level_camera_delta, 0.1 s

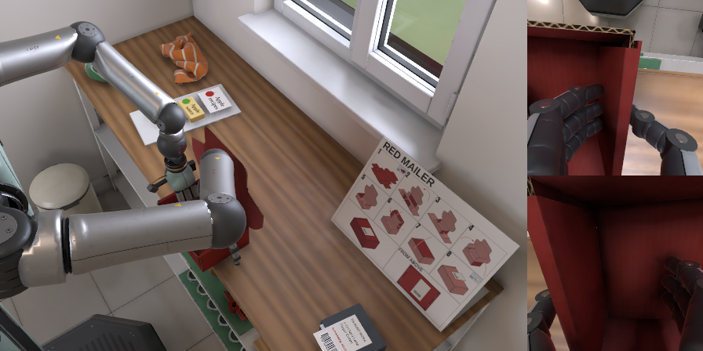R -112 1150 725, 5 100 -7, -60 9 80, 109, tips 0 -65 145, 23 62 147, 0 62 147, -23 63 146. L -237 1131 873, 0 100 0, -59 0 80, 21, tips 0 17 143, 23 -21 146, 0 -21 146, -23 -21 146. Base. Camera 1176, 0 76 65, 100 0 0

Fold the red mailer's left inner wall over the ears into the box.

R500508498496500498500t500500500i500500500m500501501r500497500 L499497502500500500483t500493497i500507498m500508498r500507498 B500500500
